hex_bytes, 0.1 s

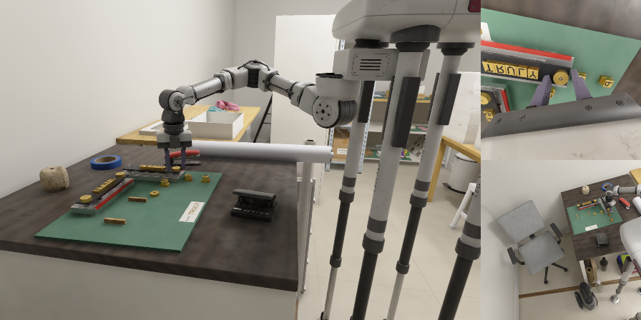R -217 347 917, -1 100 0, 97 1 25, 39. Base. Camera 404, 0 33 94, 100 -1 0

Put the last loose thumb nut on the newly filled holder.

7FF7FF7CE800800800A66800800800
